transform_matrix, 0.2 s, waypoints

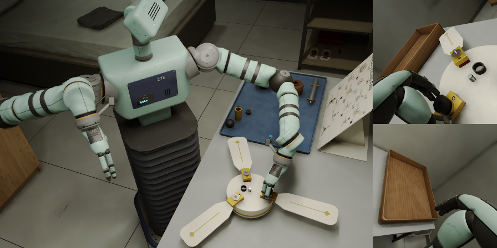R 471 -240 1231, 0 0 -100, 100 0 0, 81, tips 13 -10 103, 18 89 104, 3 90 105. L 537 249 902, 0 -1 -100, -54 84 0, 37, tips 13 -14 104, 17 -64 105, 3 -64 105. Base. Camera 1167 -215 1938, -71 21 -67, 37 92 -10
right matrix: 0.001 1.000 0.002 0.471 1.000 -0.001 0.000 -0.240 0.000 0.002 -1.000 1.231; gripper: 0.081; thumb: 0.013 -0.010 0.103; index: 0.018 0.089 0.104; middle: 0.003 0.090 0.105
left matrix: -0.844 -0.536 -0.001 0.537 -0.536 0.844 -0.005 0.249 0.003 -0.004 -1.000 0.902; gripper: 0.037; thumb: 0.013 -0.014 0.104; index: 0.017 -0.064 0.105; middle: 0.003 -0.064 0.105
base: 0.000 0.000 0.000

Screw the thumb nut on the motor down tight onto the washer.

right matrix: 0.001 1.000 0.003 0.470 1.000 -0.001 0.000 -0.240 0.000 0.003 -1.000 1.231
left matrix: -0.721 -0.693 0.003 0.536 -0.693 0.721 0.002 0.248 -0.004 -0.001 -1.000 0.902; gripper: 0.021; thumb: 0.013 -0.025 0.104; index: 0.018 -0.053 0.105; middle: 0.003 -0.054 0.105
